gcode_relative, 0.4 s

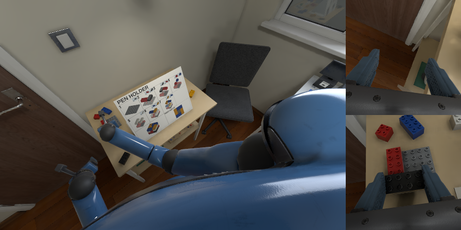R 592 197 52, 69 21 -69, 30 -96 0, 62. L 371 318 84, 59 33 -74, 52 -85 3, 80. Base. Camera 95 -26 748, 50 -20 -84, -37 -93 0

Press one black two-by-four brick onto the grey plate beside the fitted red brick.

T1 G91 G1 X1.2 Y0.0 Z-13.3 A0.0 B0.0 C0.0 S52.2
